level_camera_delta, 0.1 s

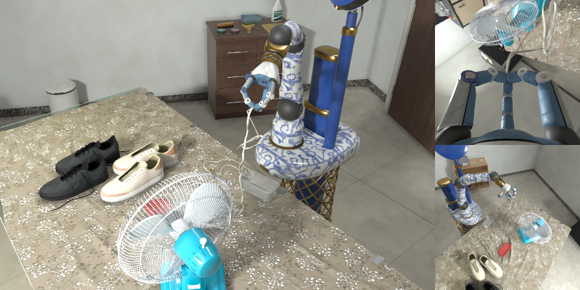R 114 607 1119, -34 66 -67, 93 32 -15, 0, tips 0 -8 134, 6 5 134, -7 4 134. Camera 1154, 0 55 83, 100 0 0

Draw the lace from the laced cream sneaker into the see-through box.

R490462539504492511499t500508494i490493491m510494492
